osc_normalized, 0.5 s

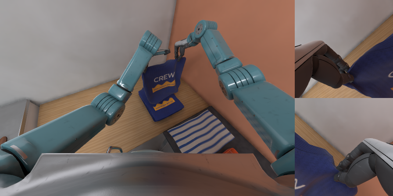R 674 -192 1178, 1 0 -100, 89 45 1, 2, tips 15 30 125, 21 46 124, 4 48 126. L 563 25 1178, 0 0 -100, -89 -45 0, 1, tips 16 -32 125, 21 -49 125, 4 -48 126. Base. Head 0 55. Camera 92 0 1553, 57 0 -82, 0 -100 0

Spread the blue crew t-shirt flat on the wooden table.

[0.001, -0.001, 0.297, 0.000, 0.000, 0.000, 1.00, 0.000, 0.000, 0.000, 0.000, 0.000, 0.000, 0.000, 0.000, 0.000, -0.004, 0.001, 0.304, 0.000, 0.000, 0.000, 1.00, 0.000, 0.000, 0.000, 0.000, 0.000, 0.000, 0.000, 0.000, 0.000, 0.000, 0.000, 0.000, 0.000, 0.000]
